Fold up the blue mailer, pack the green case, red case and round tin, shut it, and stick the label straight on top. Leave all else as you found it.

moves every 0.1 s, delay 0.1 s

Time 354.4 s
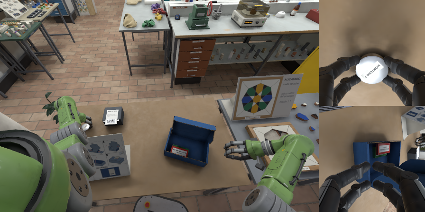C552 R586669307430569515434428521003t518491647i518509646m482509646r482490646e573614247 L377705365499600503409500459036t519526646i518474646m482474646r482526646e420619303

L500475499
L502462499
L507454499500501500500
L518452500501501500500
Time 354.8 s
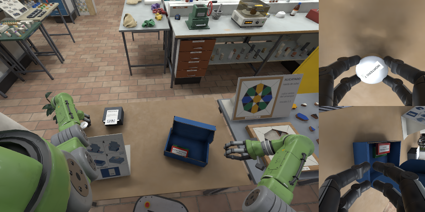C552 R586669307430569515434428521003t518491647i518509646m482509646r482490646e573614247 L378694365498600503409500459036t519526646i518474646m482474646r482526646e423619300

L530455501501501500500
L543463502502502501500
L552470503502503501500
L559478502502503500500
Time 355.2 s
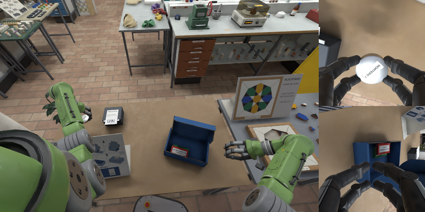C552 R586669307430569515434428521003t518491647i518509646m482509646r482490646e573614247 L391677366496600507408499461036t519526646i518474646m482474646r482526646e433621294

L561484502501503500500
L562492501500504499500e526507489
R500499499 L562497501500505499500e524507490
L563500500500506499500e523506491
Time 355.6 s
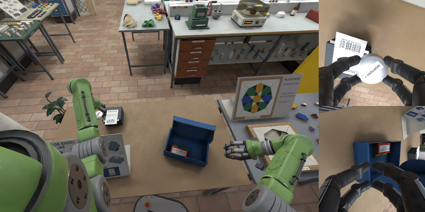C552 R586669307430569515434428521003t518491647i518509646m482509646r482490646e572614247 L416671367496599509406499466036t519526646i518474646m482474646r482526646e444623289

L564500500500506499500
L564500497500505499500
L562500494500505499500
L561501488500507499500
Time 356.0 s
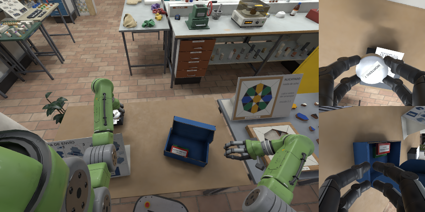C552 R586669307430569515434428521003t518491647i518509646m482509646r482490646e572614247 L443671366496599510404499473036t519526646i518474646m482474646r482526646e453625284

L559502482500508499500
L557502475500508499500
L556502470500509499500
L553502466500510499500
